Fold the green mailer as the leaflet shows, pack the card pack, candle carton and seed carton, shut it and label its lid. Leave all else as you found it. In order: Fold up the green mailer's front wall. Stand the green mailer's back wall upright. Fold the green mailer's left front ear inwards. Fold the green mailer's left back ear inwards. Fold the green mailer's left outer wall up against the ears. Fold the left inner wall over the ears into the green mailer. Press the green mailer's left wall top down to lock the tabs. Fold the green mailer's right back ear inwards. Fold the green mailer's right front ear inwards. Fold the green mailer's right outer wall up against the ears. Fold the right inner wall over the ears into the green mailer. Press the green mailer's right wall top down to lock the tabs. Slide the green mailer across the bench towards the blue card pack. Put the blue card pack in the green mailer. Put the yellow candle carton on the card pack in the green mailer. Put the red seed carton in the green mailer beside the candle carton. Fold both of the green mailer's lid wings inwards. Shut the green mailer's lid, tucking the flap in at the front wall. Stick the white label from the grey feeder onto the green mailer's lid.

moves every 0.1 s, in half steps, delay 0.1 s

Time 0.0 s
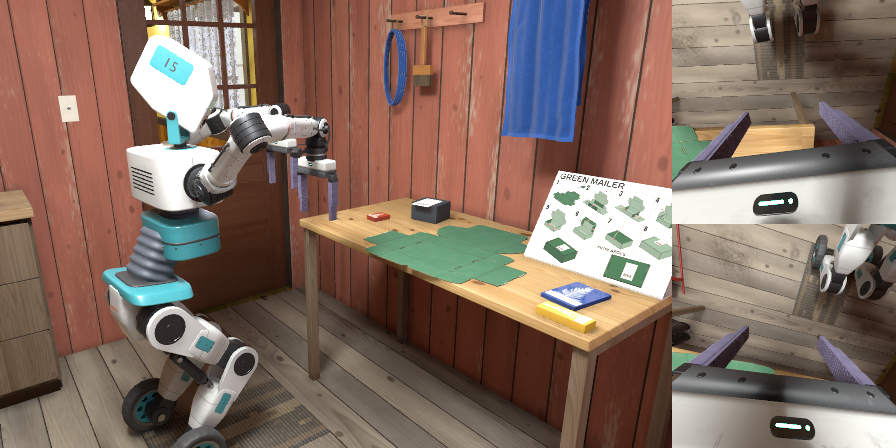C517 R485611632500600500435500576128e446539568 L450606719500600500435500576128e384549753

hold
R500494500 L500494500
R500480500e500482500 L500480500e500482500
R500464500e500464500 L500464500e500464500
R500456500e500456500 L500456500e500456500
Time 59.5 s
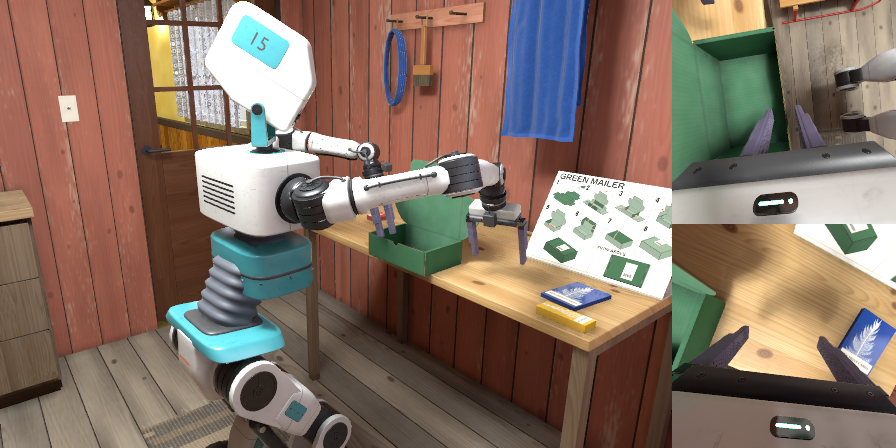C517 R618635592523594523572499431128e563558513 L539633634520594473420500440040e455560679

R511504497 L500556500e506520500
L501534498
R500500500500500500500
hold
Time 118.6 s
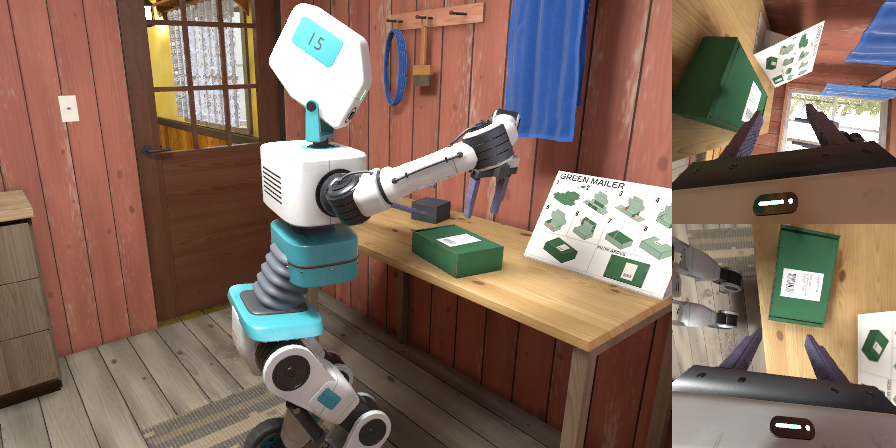C517 R599602593490597524593500537080e575541509 L575605648586517452525404510080e453577716

hold
hold
hold
hold
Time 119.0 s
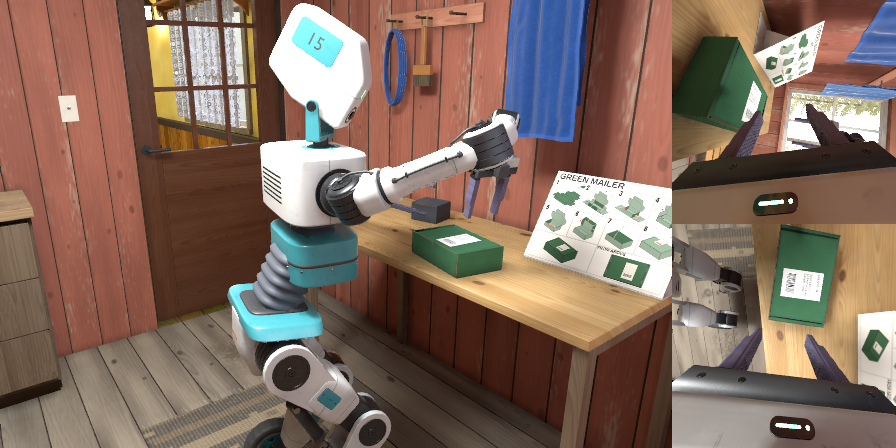C517 R599602593490597524593500537080e575541509 L575605648586518452525404510080e453577716

hold
hold
hold
hold
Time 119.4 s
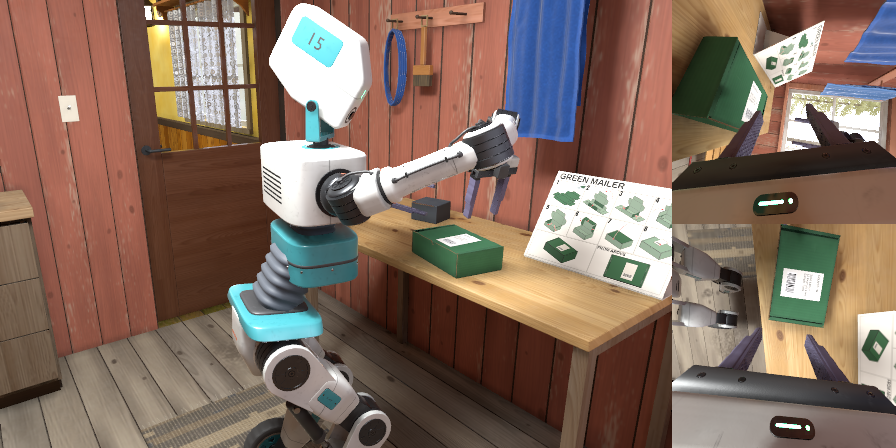C517 R599602593490597524593500537080e575541509 L575605648586518452525404510080e453577716

done
